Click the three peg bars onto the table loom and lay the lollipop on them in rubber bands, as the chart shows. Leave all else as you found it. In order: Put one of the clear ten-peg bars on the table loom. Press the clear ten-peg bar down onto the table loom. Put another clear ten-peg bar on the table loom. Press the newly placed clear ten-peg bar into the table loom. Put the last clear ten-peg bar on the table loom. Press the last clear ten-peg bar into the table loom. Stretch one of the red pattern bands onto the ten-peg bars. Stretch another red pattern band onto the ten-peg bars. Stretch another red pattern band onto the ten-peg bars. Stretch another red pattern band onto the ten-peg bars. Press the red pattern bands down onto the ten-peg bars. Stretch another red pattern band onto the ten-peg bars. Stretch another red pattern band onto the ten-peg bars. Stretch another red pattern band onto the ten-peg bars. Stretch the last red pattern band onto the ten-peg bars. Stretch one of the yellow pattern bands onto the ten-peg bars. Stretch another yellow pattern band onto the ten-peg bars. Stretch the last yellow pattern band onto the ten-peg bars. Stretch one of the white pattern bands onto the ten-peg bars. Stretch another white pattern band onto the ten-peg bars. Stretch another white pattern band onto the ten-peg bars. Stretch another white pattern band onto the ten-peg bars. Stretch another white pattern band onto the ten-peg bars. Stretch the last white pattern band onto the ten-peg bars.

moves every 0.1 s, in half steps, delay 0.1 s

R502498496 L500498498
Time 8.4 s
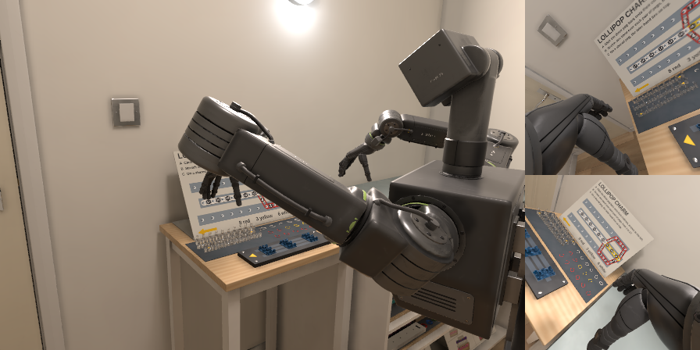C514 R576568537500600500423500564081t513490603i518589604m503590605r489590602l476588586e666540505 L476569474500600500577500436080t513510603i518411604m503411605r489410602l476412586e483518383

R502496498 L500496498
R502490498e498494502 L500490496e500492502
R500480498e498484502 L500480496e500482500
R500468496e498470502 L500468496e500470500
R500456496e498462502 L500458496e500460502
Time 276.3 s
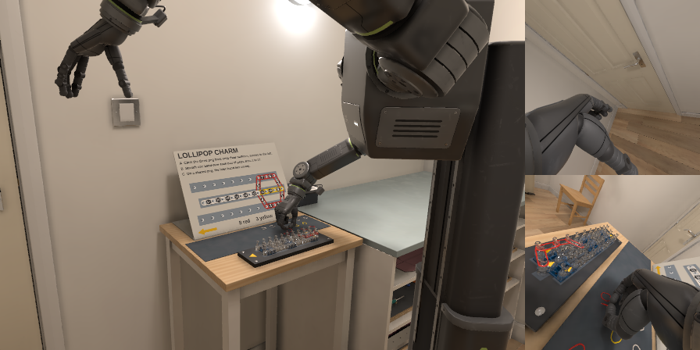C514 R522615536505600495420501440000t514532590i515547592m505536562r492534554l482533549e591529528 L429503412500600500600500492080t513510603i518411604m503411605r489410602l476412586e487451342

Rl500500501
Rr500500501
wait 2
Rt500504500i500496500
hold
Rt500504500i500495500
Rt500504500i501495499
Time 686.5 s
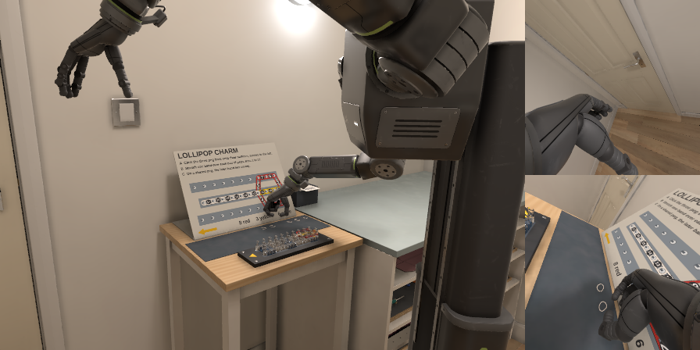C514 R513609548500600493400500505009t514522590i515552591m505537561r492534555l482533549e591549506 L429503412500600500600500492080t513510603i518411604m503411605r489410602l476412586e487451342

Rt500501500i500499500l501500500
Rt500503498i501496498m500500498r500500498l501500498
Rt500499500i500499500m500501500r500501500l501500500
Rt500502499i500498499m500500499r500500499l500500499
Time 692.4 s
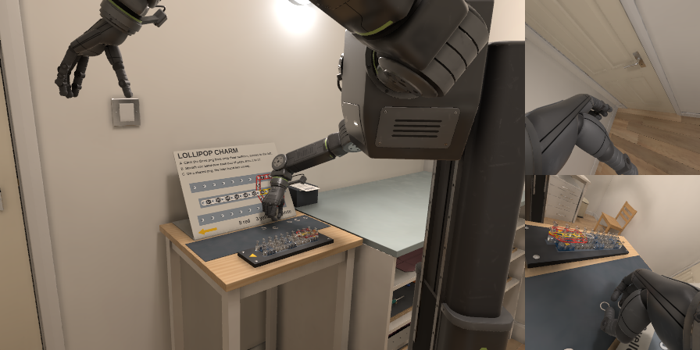C514 R513611546506600496451500413005t515527590i515552592m505537562r491534556l482533550e573533532 L429503412500600500600500492080t513510603i518411604m503411605r489410602l476412586e487451342

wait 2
R502498498500504500500t500502500i500499499e500494504
R502500498500510500500t500505499i500496498m500500498r500500498l500500499e504492506
R502502498500520500500t500502500i500499500m500499500r500500499l501500500e512494502
R502506496500530500500t500503499i500498499m500500499l501500499
R502506496500534500500t500503499i500498499m500500497r500500498l501500498
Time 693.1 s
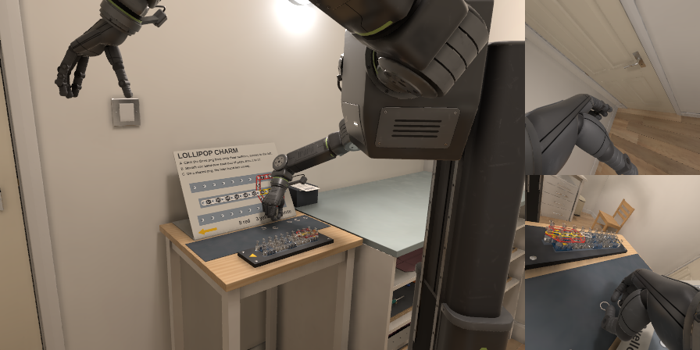C514 R513611546506600496447500415001t515530590i515550591m505537561r491534555l482533549e574532533 L429503412500600500600500492080t513510603i518411604m503411605r489410602l476412586e487451342

R502508496500532500500m500500497
R502514496500526500500i500498499m500500497r500500497l500500498
R502520496500518500500t500498501i500501501m500500503r500500502l500500502
R500524498t500501500i500499500m500500502r500500501l500500501
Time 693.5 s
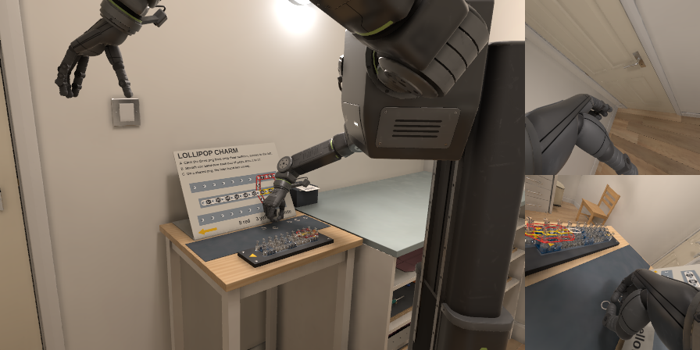C514 R513613546505600495432500426000t515532589i516548590m505536559r491533553l482533548e578533531 L429503412500600500600500492080t513510603i518411604m503411605r489410602l476412586e487451342

R500524498t500498502i500501502m500500503r500501503
R506518496502502500500m500500502r500500501l500500501
R510510494502504500500t500498501r500500501
R512504492502512500500
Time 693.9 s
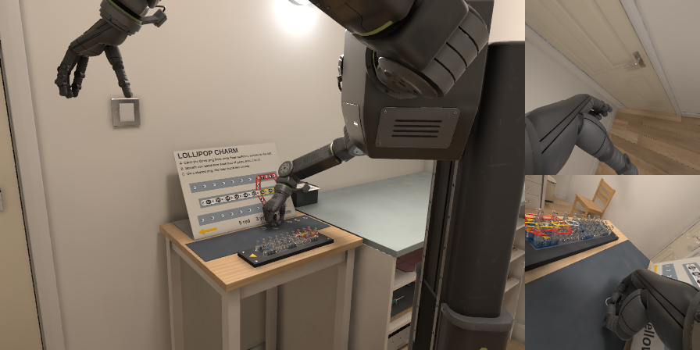C514 R513617546505600495429500430000t515531590i516549591m505536562r491534555l482533549e577536529 L429503412500600500600500492080t513510603i518411604m503411605r489410602l476412586e487451342

R512500492500522500500
R512500490500534500500
R514500490500542500500
R512500488500546500500
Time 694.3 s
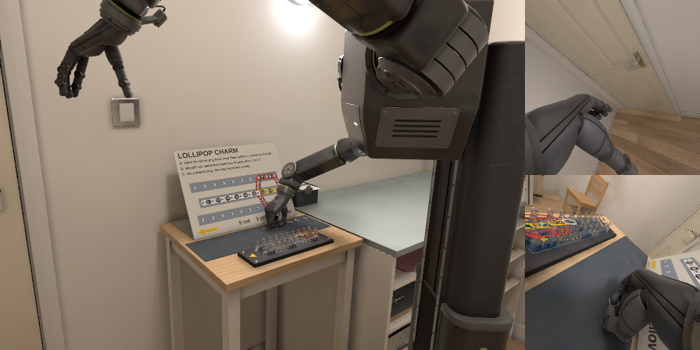C514 R515618545505600495422500437000t515530591i515549592m505536563r492534555l482533550e581536528 L429503412500600500600500492080t513510603i518411604m503411605r489410602l476412586e487451342

R512500488500548502500
R510500486500548502500i499499500e544492483
R510498486500548502500
R508500484500546500500
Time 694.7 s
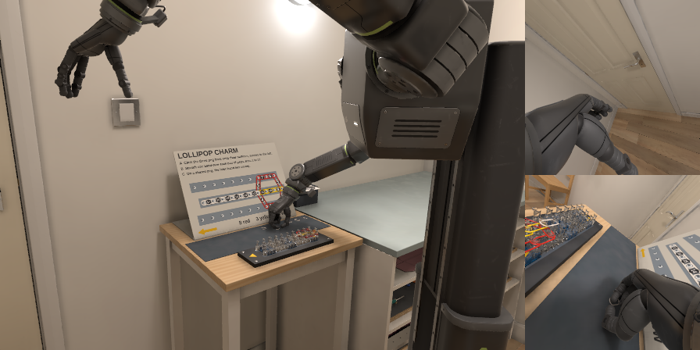C514 R516618544503600494408500460000t515530590i515549592m505536563r492534555l482533550e588535525 L429503412500600500600500492080t513510603i518411604m503411605r489410602l476412586e487451342

R506500486500542500500
R504500488500534500500
R502498490500526500500
R502492494500516500500
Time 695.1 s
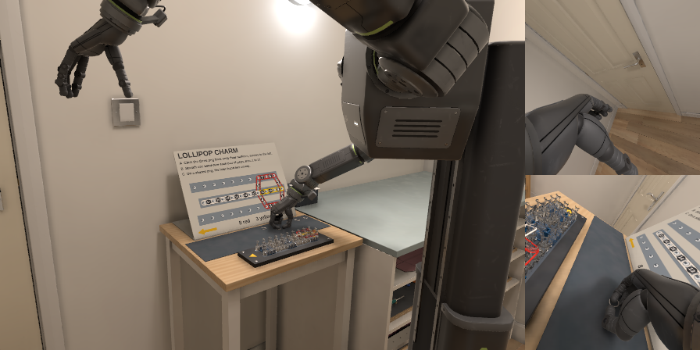C514 R517618542501600493401500484000t515530590i515549592m505536563r492534555l482533550e594533523 L429503412500600500600500492080t513510603i518411604m503411605r489410602l476412586e487451342

R502486498
R502480500500504502500
R502480500
R500484500i500501500
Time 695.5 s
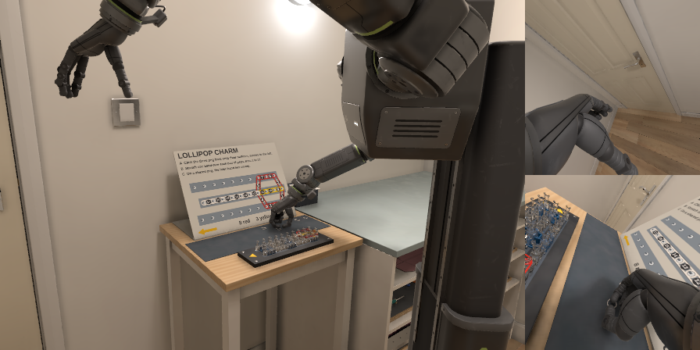C514 R517616541501600493400500491000t515530590i515549592m505536563r492534555l482533550e596532523 L429503412500600500600500492080t513510603i518411604m503411605r489410602l476412586e487451342

Ri500501500
R502496498i500501500
Ri500499500
Ri500499500
hold
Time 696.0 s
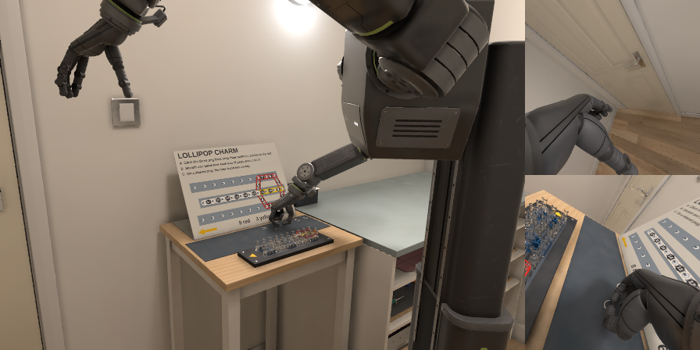C514 R517614542500600493400500492000t515530590i515549592m505536563r492534555l482533550e596531523 L429503412500600500600500492080t513510603i518411604m503411605r489410602l476412586e487451342

R502498500500498500500t500497500i500503500
R502498500500494500500
R500496500500486500500t500497500
R500494500500476500500
R498492502500466500500
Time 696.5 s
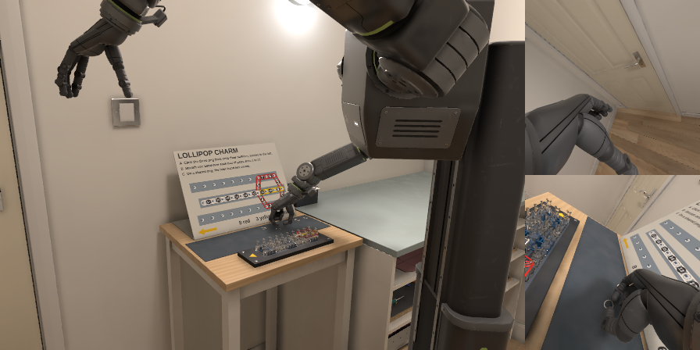C514 R517614542501600493401500487004t514527590i515552592m505536563r492534555l482533550e596531524 L429503412500600500600500492080t513510603i518411604m503411605r489410602l476412586e487451342

R498490504500458500500
R498490504500454500500
R498490504500452500500
R498490502500452500500
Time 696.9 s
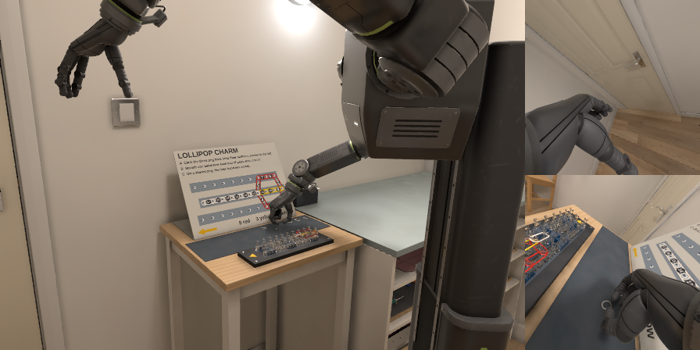C514 R516613543502600493407500464005t514527590i515552592m505536563r492534555l482533550e592531526 L429503412500600500600500492080t513510603i518411604m503411605r489410602l476412586e487451342

R498490502500452500500
R500492502500454500500
R500492504500458500500
R500492502500462500500
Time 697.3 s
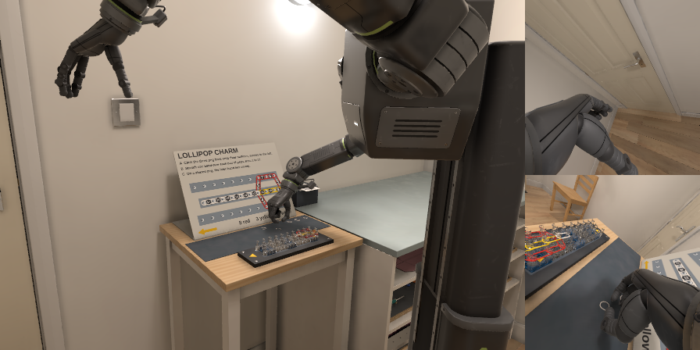C514 R516612543504600494420500440005t514527590i515552592m505536563r492534555l482533550e587532529 L429503412500600500600500492080t513510603i518411604m503411605r489410602l476412586e487451342

R498492502500468500500
R500494500500476500500
R500496500500484500500
R500496500500490500500
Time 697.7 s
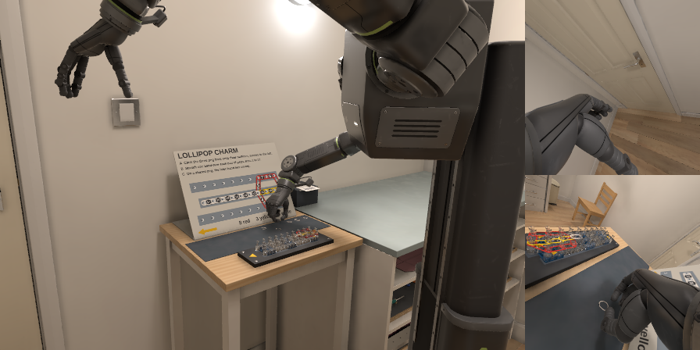C514 R516611544505600495432500427005t514527590i515552592m505536563r492534555l482533550e582531531 L429503412500600500600500492080t513510603i518411604m503411605r489410602l476412586e487451342

hold
R502498498
hold
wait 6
R502502498502504500500t500502499i500499499
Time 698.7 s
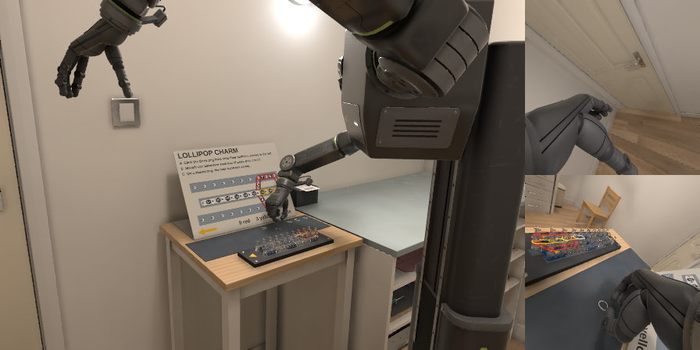C514 R516611544505600495434500425005t514527590i515552592m505536563r492534555l482533550e581531531 L429503412500600500600500492080t513510603i518411604m503411605r489410602l476412586e487451342

R502508496502508500500t500505498i500496498m500500498r500500499l500500499
R504516494502516500500t500502500i500499500m500501500r500501500l501500500
R504520494500520500500t500503499i500498499m500500499r500500499l501500499
R504522494500518500500t500503499i500498499m500500497r500500497l501500498e506510490
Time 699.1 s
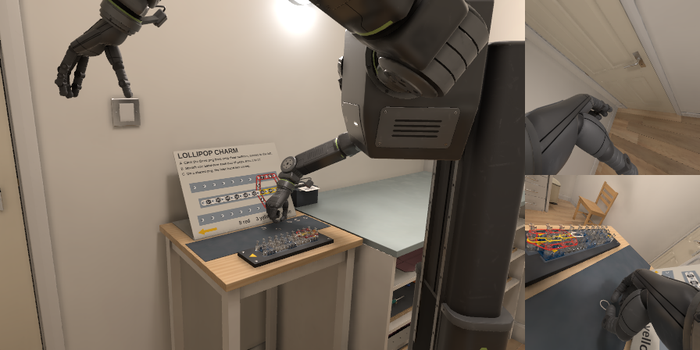C514 R516613544505600495430500429001t514530590i515550591m506537562r492534555l482533549e582532531 L429503412500600500600500492080t513510603i518411604m503411605r489410602l476412586e487451342

R502522496500514500500m500500497e500510492
R502520496i500498499m500500497l500500498e496508494
R502516498t500498501i500501501m500500503r500500503l500500502
R502510498t500500501i500499500m500500502r500500502l500500501
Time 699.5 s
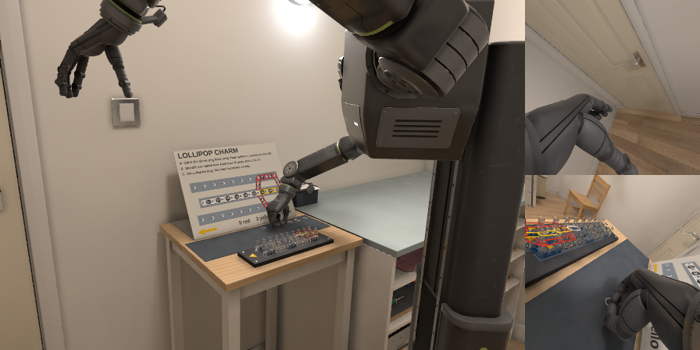C514 R516617543505600495425500434000t515533588i516548590m506537559r492534552l482533547e582534529 L429503412500600500600500492080t513510603i518411604m503411605r489410602l476412586e487451342

Rt500498502i500501502m500500503r500500503l500500502
Rl500500501
hold
Rl500500501
Rt500499500
Rt500505500i500495500
hold
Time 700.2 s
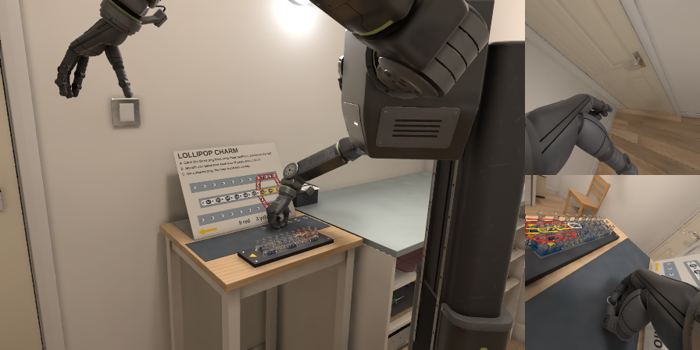C514 R516618543505600495425500434000t514531590i516549592m506536562r492533556l482533550e581535529 L429503412500600500600500492080t513510603i518411604m503411605r489410602l476412586e487451342

Ri500495500
Rt500504500i501495499
Rt500504500i501495499
Ri501495498
Rt501505499i501495498
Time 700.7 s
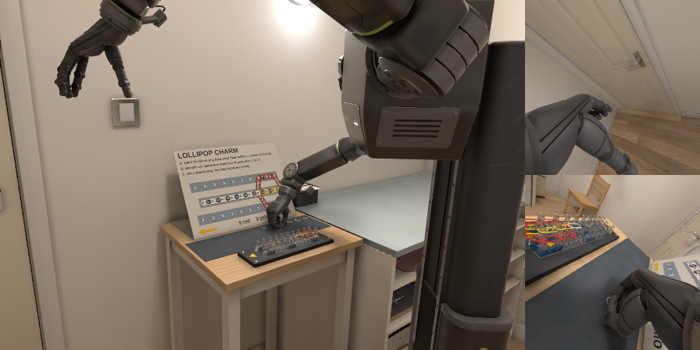C514 R516618543505600495425500434000t514535592i516544593m506536562r492533556l482533550e581535529 L429503412500600500600500492080t513510603i518411604m503411605r489410602l476412586e487451342

Rt500502498i500497498
Rt501505497i501495497m500500499r500501498l500500499
Rt501506496i501494496m500500497r500500497l501500498
hold
R502494498m500500497r500500498l501500498
R502490496m500500497r500500498l500500498
R498484496r500500498
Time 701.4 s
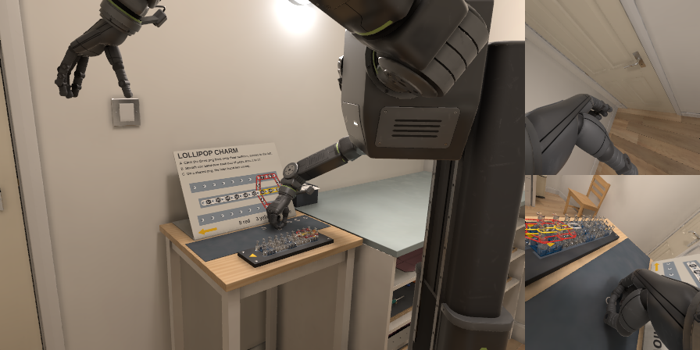C514 R516617543505600495425500434000t515535591i517544592m506537559r492534553l483533548e581534529 L429503412500600500600500492080t513510603i518411604m503411605r489410602l476412586e487451342

R496484494m500500497r500500498l500500498
R492484490r500500498
R492488490m500500498l501501498
R490490488m500501498r500501498
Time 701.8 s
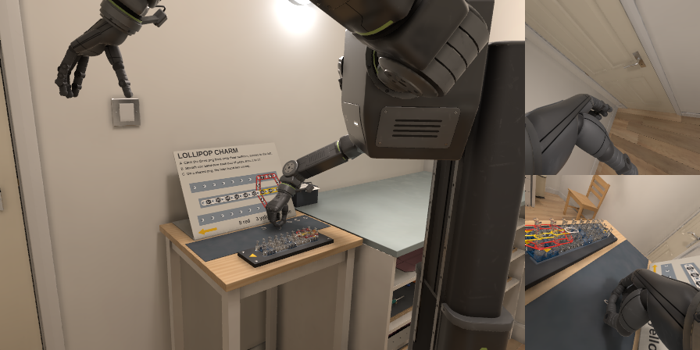C514 R515615542505600495425500434000t515535591i517544592m506537555r492534550l482533546e582533529 L429503412500600500600500492080t513510603i518411604m503411605r489410602l476412586e487451342

R492494490l500501499
R494500492
R498504494r500501499
Rl500501499
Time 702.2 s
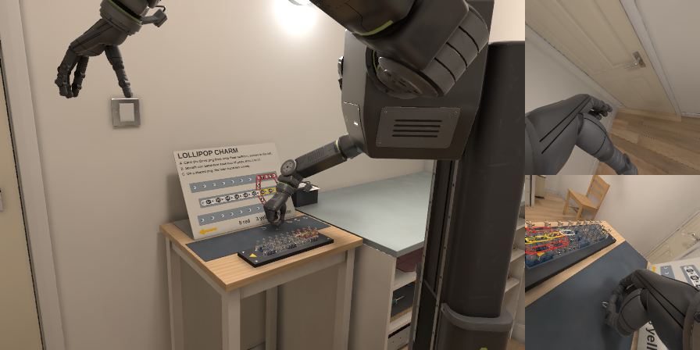C514 R513615541505600495425500434000t515535591i517544592m506538554r492534549l482534544e582533529 L429503412500600500600500492080t513510603i518411604m503411605r489410602l476412586e487451342

hold
R502500498
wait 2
Rt500505497i500495497m500500501l500500501
Rt500501498i499499498m500499504r499500503l500500502
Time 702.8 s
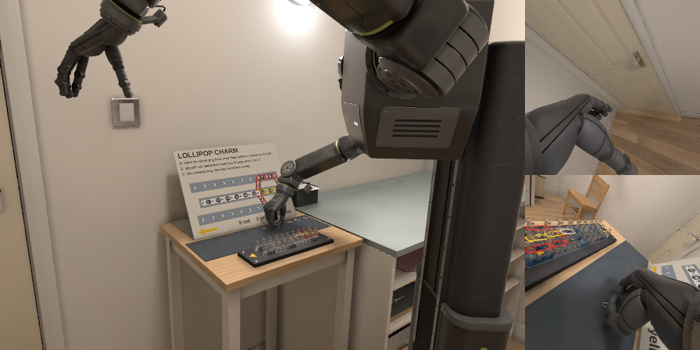C514 R513615541505600495425500434000t515535591i517544592m506538554r492535548l482535543e582534529 L429503412500600500600500492080t513510603i518411604m503411605r489410602l476412586e487451342

Rt500497499i499502499m500500505r500499503l500499503
Rt501496499i500504499m500500504r500499506l501498505
Rm500500502
Rt500498500m500500502r500500504l500499503
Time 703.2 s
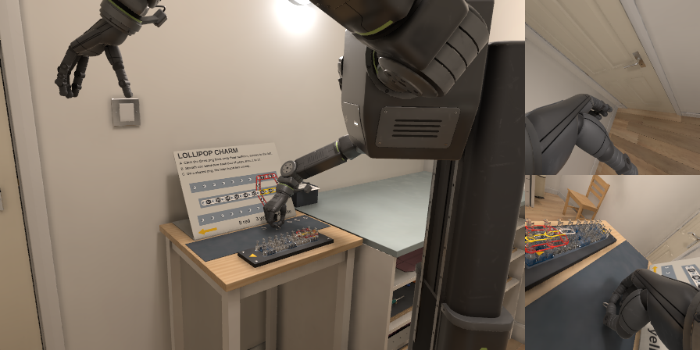C514 R513615541505600495425500434000t515533590i516546591m506537558r492534553l482533548e582534529 L429503412500600500600500492080t513510603i518411604m503411605r489410602l476412586e487451342

hold
Rm500500503r500500501l500500501
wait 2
Rt500505500i500496500
hold
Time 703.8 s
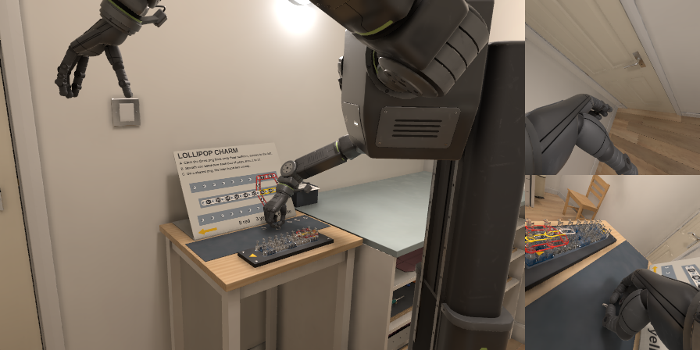C514 R513615541505600495425500434000t515531590i516548591m506537562r492534555l482533550e582534529 L429503412500600500600500492080t513510603i518411604m503411605r489410602l476412586e487451342

Ri500496500
Rt500504500i501496499
Rt500504500i501495499
Rt500504500
Rt500503499i500497499
Rt500504497i500496497
Rt501507495i501493495m500500498r500500498l500500498
Rt501508495m500500497
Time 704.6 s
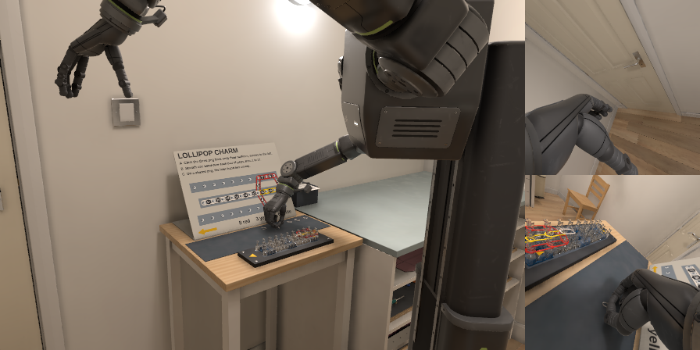C514 R513615541505600495425500434000t514536592i516544593m506537562r492534555l482533550e582534529 L429503412500600500600500492080t513510603i518411604m503411605r489410602l476412586e487451342

Rr500500497l501500498
R502494498m500500497l501500498
R502488498r500500498
R502480498m500500497r500500498l500500498
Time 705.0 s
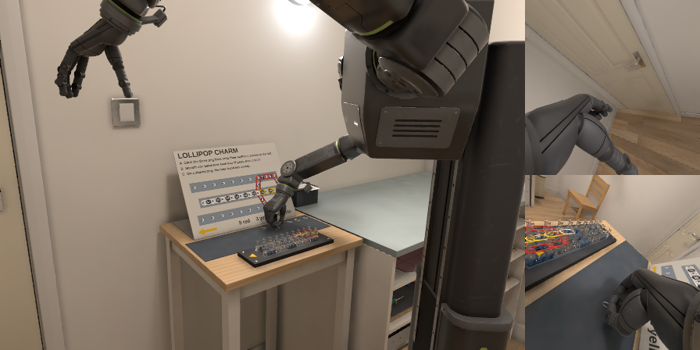C514 R513615541505600495425500434000t514536592i516544593m506537559r492534553l483533548e582534529 L429503412500600500600500492080t513510603i518411604m503411605r489410602l476412586e487451342

R502476498r500500498l500500498
R500472498m500500497r500500498
R500472498r500500498l500500498
R502476498m500500498r500500498
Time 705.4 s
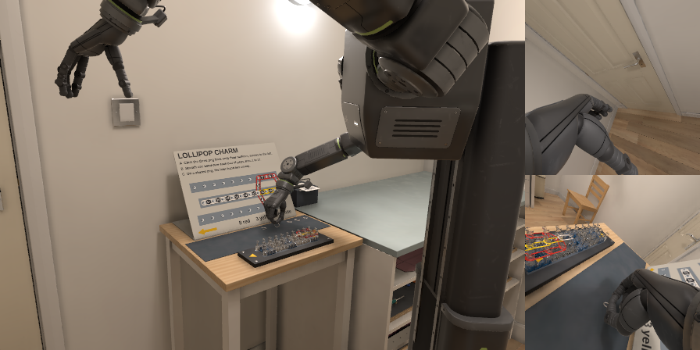C514 R513611541505600495425500434000t514536592i516544593m506537555r492534550l482533545e583532530 L429503412500600500600500492080t513510603i518411604m503411605r489410602l476412586e487451342

R502484498m500501498r500501498l500501499
Rl500501499
hold
Rr499501499l500501499
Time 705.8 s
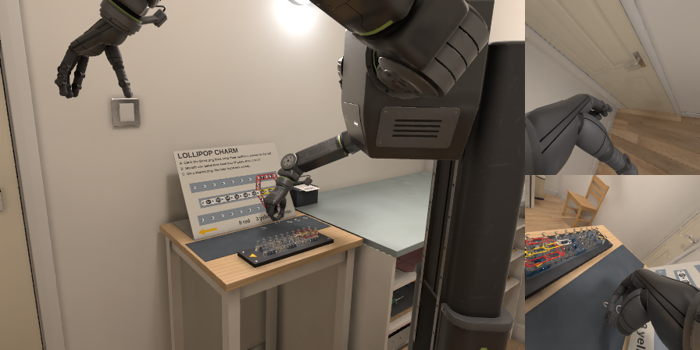C514 R513609541505600495425500434000t514536592i516544593m506538553r492535548l482534543e584530531 L429503412500600500600500492080t513510603i518411604m503411605r489410602l476412586e487451342

hold
hold
Rr500501499
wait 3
R502488492502502502500
R504476482
R505462468502504502500
R507456458502504502500
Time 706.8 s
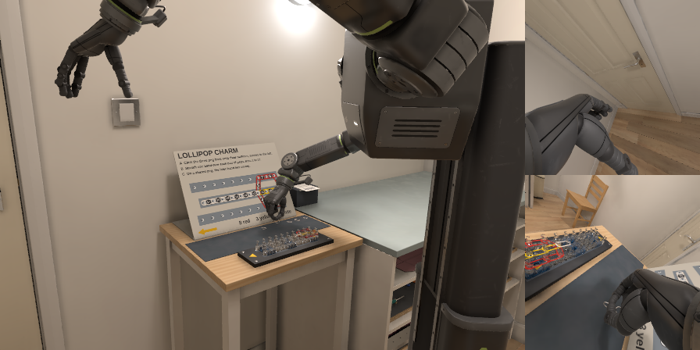C514 R513608540504600495424500435000t514536592i516544593m506538553r492536547l482535543e586529531 L429503412500600500600500492080t513510603i518411604m503411605r489410602l476412586e487451342

R507460446502506502500e538470499
R509472436502506502500e536476495
R511484418502506504500e536484489
R512494402502506504500
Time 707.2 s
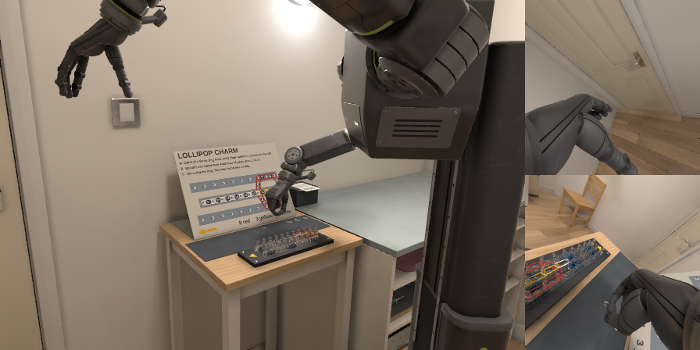C514 R514601532504600497422501437000t514536592i516544593m506538553r492536547l482535543e592524531 L429503412500600500600500492080t513510603i518411604m503411605r489410602l476412586e487451342

R514498392504508504500
R514500388504508504500
R512500400502508504500
R511500414502506504500
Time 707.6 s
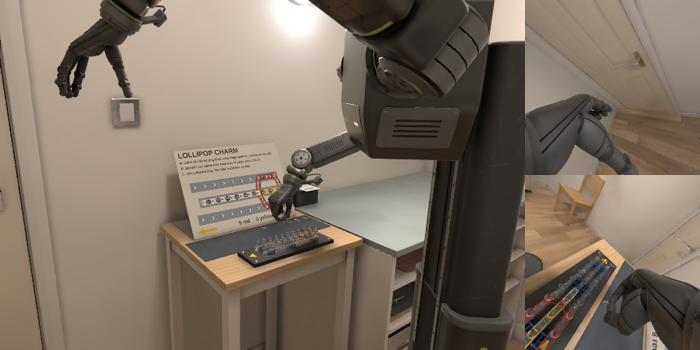C514 R516601518502600499420501440000t514536592i516544593m506538553r492536547l482535543e598523528 L429503412500600500600500492080t513510603i518411604m503411605r489410602l476412586e487451342

R509506438
R507512454
R506520474
R506524486
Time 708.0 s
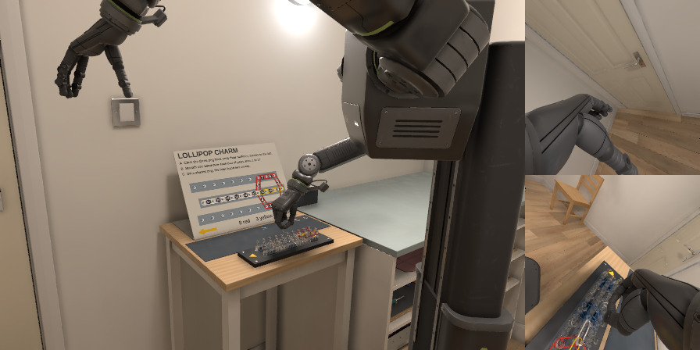C514 R518602504500600501418501443000t514536592i516544593m506538553r492536547l482535543e602526523 L429503412500600500600500492080t513510603i518411604m503411605r489410602l476412586e487451342

R508520498
R510514502
R510506504
R510502504
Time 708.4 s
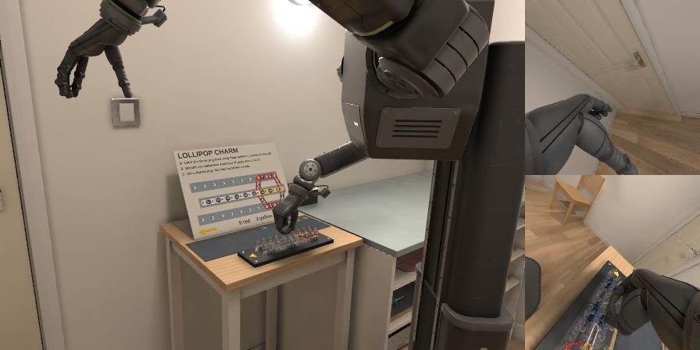C514 R518606503500600500418500443000t514536592i516544593m506538553r492536547l482535543e602527522 L429503412500600500600500492080t513510603i518411604m503411605r489410602l476412586e487451342

R510502502
R512502500
R512504496
R510504498
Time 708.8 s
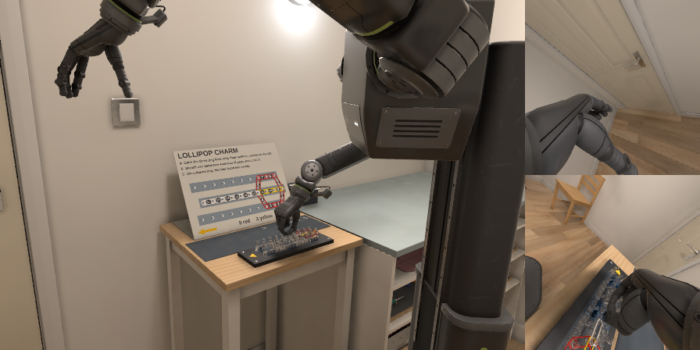C514 R520606503500600500418500443000t514536592i516544593m506538553r492536547l482535543e602527522 L429503412500600500600500492080t513510603i518411604m503411605r489410602l476412586e487451342

R504502504
R498500512
R496500514
R498500512
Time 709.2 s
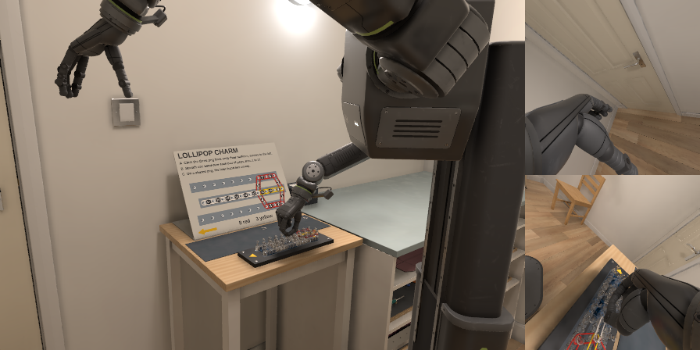C514 R521607504500600500418500443000t514536592i516544593m506538553r492536547l482535543e602526522 L429503412500600500600500492080t513510603i518411604m503411605r489410602l476412586e487451342

R504500506
R510498502
R518498500
R522498502
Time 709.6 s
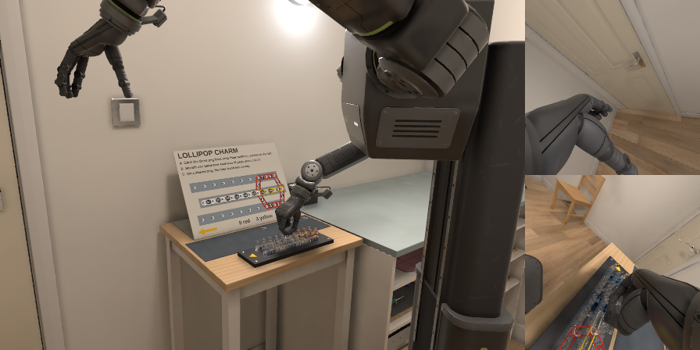C514 R520607506500600500418500443000t514536592i516544593m506538553r492536547l482535543e602525523 L429503412500600500600500492080t513510603i518411604m503411605r489410602l476412586e487451342

R524498506
R524500508
R526500508
R526502506
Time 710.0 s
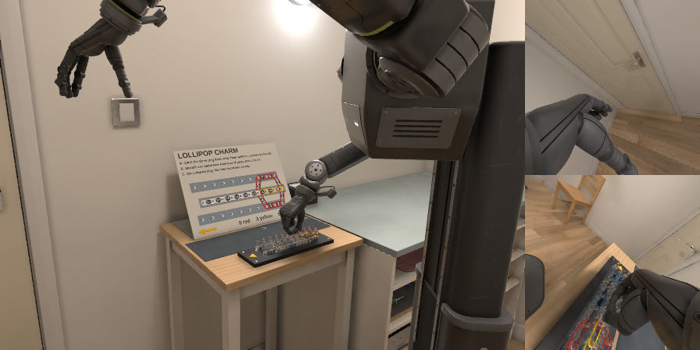C514 R524607507500600500418500443000t514536592i516544593m506538553r492536547l482535543e604523523 L429503412500600500600500492080t513510603i518411604m503411605r489410602l476412586e487451342

R522502506
R516502504
R508502506
R502500508
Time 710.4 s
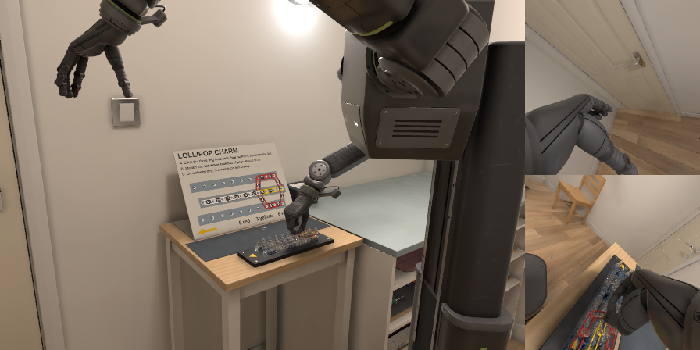C514 R527607508500600500418500443000t514536592i516544593m506538553r492536547l482535543e606521523 L429503412500600500600500492080t513510603i518411604m503411605r489410602l476412586e487451342

R496500510
R494500512500502500500
R492498514500508500500
R492498514500516500500
